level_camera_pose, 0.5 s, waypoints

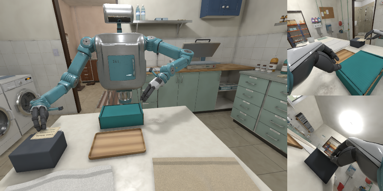R -416 300 448, 44 57 -69, 31 -82 -48, 0, tips 15 43 123, 21 53 125, 3 51 124. L -7 254 628, -60 79 -14, 13 27 96, 12, tips 15 -33 125, 21 -60 125, 4 -60 125. Base. Camera 384, -1 35 94, 100 2 0
R396575362544557431531418452000t500500500i500500500m500500500 L498563407440579486513527596012t500500500i500500500m500500500 B500500500

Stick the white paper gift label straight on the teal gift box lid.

R397571361539569439537428442000t504528485i499477487m502490494
